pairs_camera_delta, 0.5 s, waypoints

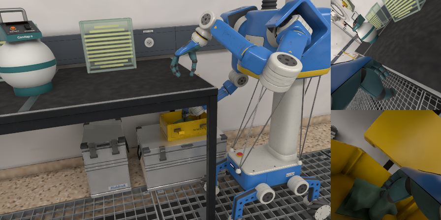R 137 62 1844, -14 71 69, -30 -69 65, 0, tips 16 42 123, 20 55 125, 5 53 124. L 81 -152 1045, 5 93 37, 98 3 -20, 38, tips 15 -20 124, 21 -73 125, 4 -73 125. Base. Camera 1172, -6 -93 -37

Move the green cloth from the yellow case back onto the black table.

R: position x=-4 y=-12 z=-1 rotation rx=+6.6 ry=-0.3 rz=+3.8 thumb thumb_x=+1 thumb_y=+13 thumb_z=-5 index index_x=-1 index_y=-13 index_z=-5 middle middle_x=+0 middle_y=-3 middle_z=-1 | L: position x=+0 y=+0 z=+0 grip=+1 thumb thumb_x=+0 thumb_y=+0 thumb_z=+0 index index_x=+0 index_y=+0 index_z=+0 middle middle_x=+0 middle_y=+0 middle_z=+0
